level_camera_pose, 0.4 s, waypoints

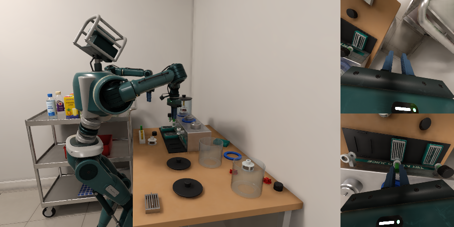R 26 350 1264, 0 100 -1, -51 0 86, 12. L -171 291 1551, 0 100 -1, -50 0 87, 22. Base. Camera 504, 0 25 97, 100 0 0
R506587566500600499449500586012 L457573638500600499450500587022 B500500500

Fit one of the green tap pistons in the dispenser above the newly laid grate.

R506592566500600499449500586009
